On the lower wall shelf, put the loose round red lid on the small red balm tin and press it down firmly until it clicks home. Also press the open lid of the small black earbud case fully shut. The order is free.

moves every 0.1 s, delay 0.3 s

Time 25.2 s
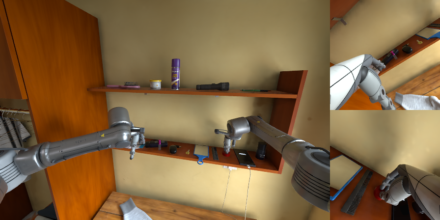C514 R593602431502600506537494593005t517542633i525562635m507564635r489544572e592552318 L468584404502600509484509402104t509511633i526388635m507388635r489457572e388559332

R502499500t500504499i499497499m501500500r500500497
R500485494t498491504i501504502m501506503r500500503
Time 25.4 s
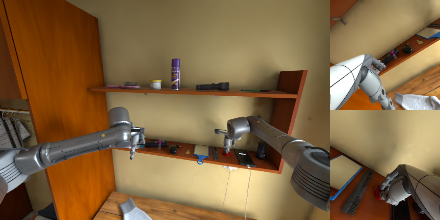C514 R593602431502600506537494593002t517542633i525561635m507561634r489544570e592552318 L468584404502600509484509402104t509511633i526388635m507388635r489457572e388559332

R497474484t498491503
R494472470i501503501 L500496494500500500500
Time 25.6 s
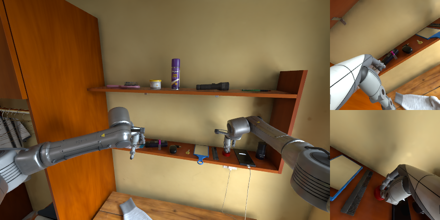C514 R593603431502600506537494592000t518548631i525559634m506557633r489544568e592552318 L468584404502600509484509402104t509511633i526388635m507388635r489457572e388559332

R491481456
R490490449t500497500i500502500m500502500e542491476 L501498496
